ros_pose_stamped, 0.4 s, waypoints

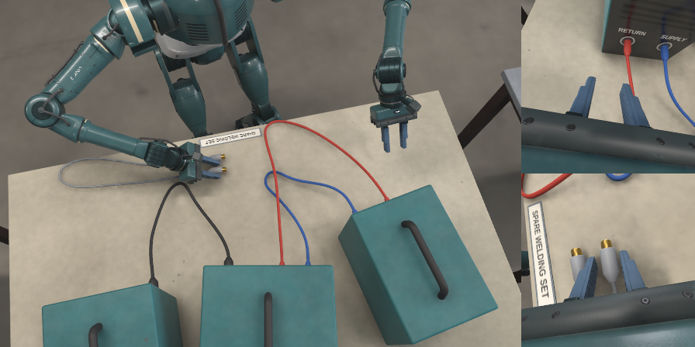R 405 -167 17, 25 65 -72, 93 -36 0, 33. L 620 293 170, 66 -13 -74, -20 -98 -1, 36. Base. Camera 938 -249 1323, -33 14 -93, 44 90 -2
right_pose: {position: {x: 0.4052, y: -0.1665, z: 0.0169}, orientation: {x: -0.764, y: -0.524, z: -0.312, w: 0.212}}
right_gripper: {position: 0.0331}
left_pose: {position: {x: 0.6196, y: 0.2932, z: 0.1700}, orientation: {x: 0.928, y: -0.095, z: 0.358, w: 0.034}}
left_gripper: {position: 0.0362}
base: {forward: 0.0000, left: 0.0000, turn_left: 0.000}

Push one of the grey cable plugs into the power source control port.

right_pose: {position: {x: 0.4052, y: -0.1667, z: 0.0169}, orientation: {x: -0.764, y: -0.524, z: -0.312, w: 0.212}}
right_gripper: {position: 0.0001}
left_pose: {position: {x: 0.6195, y: 0.2932, z: 0.1701}, orientation: {x: 0.928, y: -0.095, z: 0.359, w: 0.034}}
